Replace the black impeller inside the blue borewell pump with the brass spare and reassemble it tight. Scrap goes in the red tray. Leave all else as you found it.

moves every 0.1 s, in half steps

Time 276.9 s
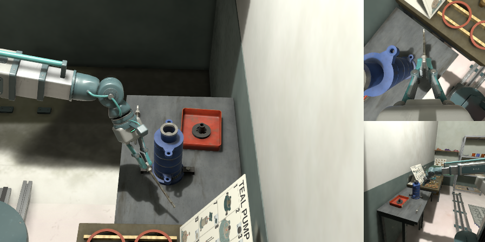C548 R484787473541582461426505433005e436735494

R539380484554504542500
R539376484553504543500
R539376484552506545500
R539376484552506545500
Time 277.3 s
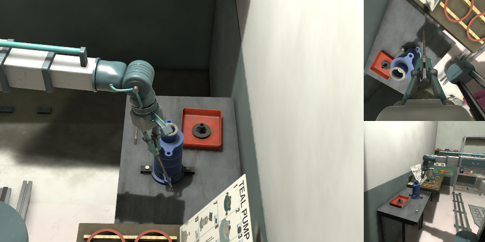C548 R491763470513599494422507438005e456710478

R539376484549506546500
R536388492548506545500
R536404504542506541500
R533434523534506536500
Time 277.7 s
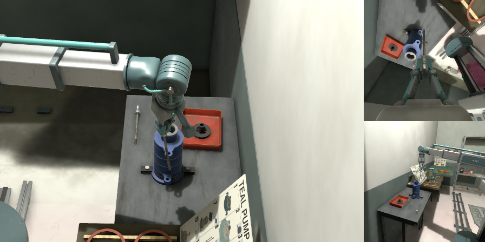C548 R498743469488597522418503442005e478692462

R531460541527504529500
R521488542519502519500
R513504532511502512500
R505510518
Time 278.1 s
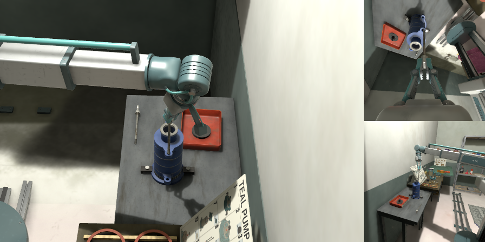C548 R501741475477592533417500444005e489691461

R504508509
R502504504502500501500
hold
hold
